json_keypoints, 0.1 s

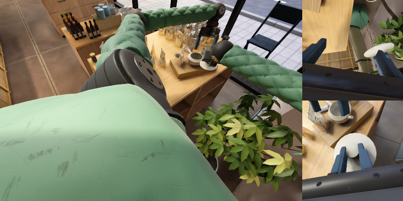R 589 585 294, 37 57 -74, 84 -54 0, 24. L 621 713 289, -39 -43 -81, 29 -89 34, 110. Camera 85 84 779, 16 56 -82, 96 -29 -1
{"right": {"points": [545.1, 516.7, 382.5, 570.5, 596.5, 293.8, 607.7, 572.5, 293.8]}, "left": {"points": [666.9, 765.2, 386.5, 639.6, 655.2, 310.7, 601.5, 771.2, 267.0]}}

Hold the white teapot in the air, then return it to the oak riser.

{"right": {"points": [543.9, 516.9, 394.2, 579.3, 590.2, 305.5, 596.1, 579.4, 305.5]}, "left": {"points": [668.9, 797.2, 390.2, 635.6, 686.6, 317.4, 616.5, 803.8, 264.3]}}
